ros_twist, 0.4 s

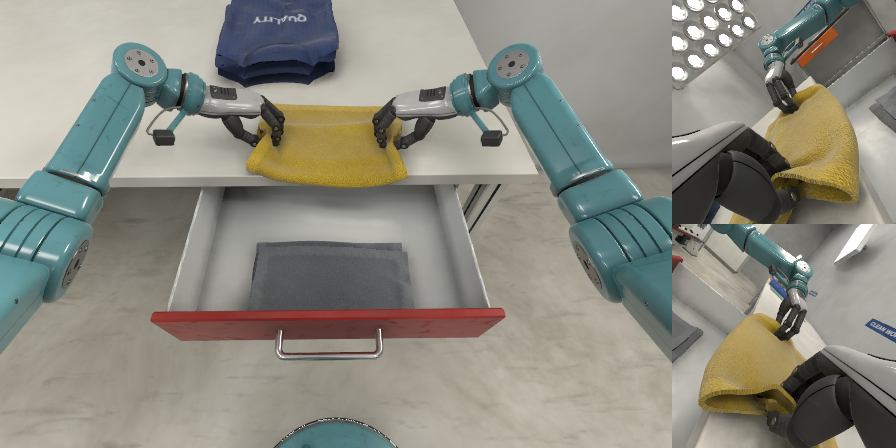R 654 -105 818, 9 29 -95, 25 92 31, 8, tips 16 40 122, 21 61 124, 4 64 124. L 658 133 818, 9 -30 -95, -27 91 -31, 7, tips 15 -41 122, 21 -62 125, 4 -63 124. Base. Head 0 56. Camera 186 0 1239, 56 0 -83, 0 -100 0

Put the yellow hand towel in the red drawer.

right_twist: {linear: {x: 0.000, y: 0.004, z: -0.001}, angular: {x: 0.14, y: -0.03, z: 0.00}}
right_gripper: {position: 0.000}
right_thumb: {thumb_x: -0.002, thumb_y: 0.004, thumb_z: -0.001}
right_index: {index_x: 0.000, index_y: -0.003, index_z: -0.001}
right_middle: {middle_x: 0.000, middle_y: -0.003, middle_z: 0.001}
left_twist: {linear: {x: 0.002, y: -0.006, z: 0.000}, angular: {x: -0.14, y: -0.05, z: 0.00}}
left_gripper: {position: 0.000}
left_thumb: {thumb_x: -0.001, thumb_y: -0.006, thumb_z: -0.003}
left_index: {index_x: 0.000, index_y: 0.007, index_z: -0.002}
left_middle: {middle_x: 0.000, middle_y: 0.008, middle_z: -0.001}
cmd_vel: {linear: {x: 0.000, y: 0.000}, angular: {z: 0.000}}
head: {pan: 0.00, tilt: 0.00}
